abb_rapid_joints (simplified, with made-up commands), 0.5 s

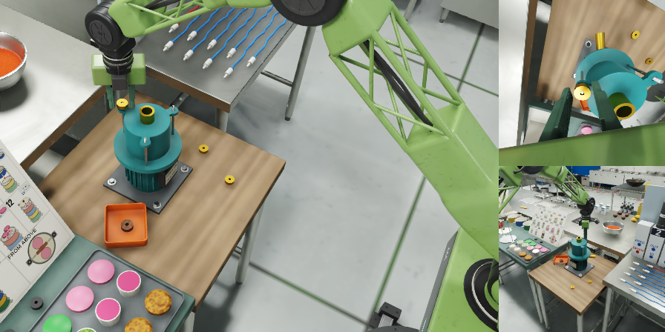R joints 0 49 82 0 50 -126, 988 3 235, -1 0 -100, -80 -59 0, 34. Torso joints 681. Base. Camera 417 723 1190, 19 -59 -78, -88 -45 12
MoveAbsJ [-0.2,48.9,81.7,0.1,49.8,-126.3], v10, fine, tool0;
g_MoveTo 34.0;
Set_torso [681.3];
Set_base [0.0,0.0,0.0];

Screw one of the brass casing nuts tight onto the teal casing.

MoveAbsJ [-0.1,48.8,81.8,0.4,49.7,-157.7], v10, fine, tool0;
Set_base [0.0,-0.1,0.0];
